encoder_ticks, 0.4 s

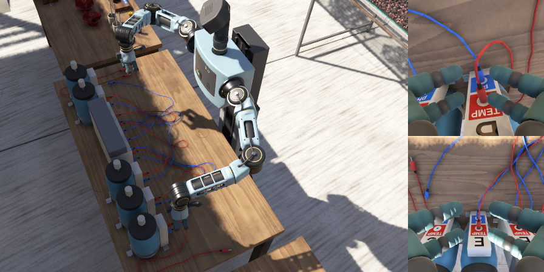R joints 58 72 -45 125 -90 107 139, 382 -288 243, 0 0 -100, 0 100 0, 26, tips 19 -21 109, 19 21 109, -19 21 109, -19 -21 109. L joints 63 75 -68 82 -96 82 82, 473 490 121, 3 0 -100, 24 97 0, 27, tips 19 21 109, 19 -21 109, -19 -21 109, -19 22 109. Torso joints 724. Base. Camera 755 1123 1626, -30 -52 -80, -89 45 5
2711,2869,1532,3473,1027,3262,3634,26,19,-21,109,19,21,109,-19,21,109,-19,-21,109,2760,2902,1269,2980,955,2981,2981,27,19,21,109,19,-21,109,-19,-21,109,-19,22,109,724,0,0,2048

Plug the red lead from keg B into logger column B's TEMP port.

2711,2868,1532,3473,1027,3262,3634,26,19,-21,109,19,22,109,-19,21,109,-19,-21,109,2717,2990,1269,3002,1002,2955,2317,27,19,21,109,19,-21,109,-19,-21,109,-19,21,109,724,0,0,2048
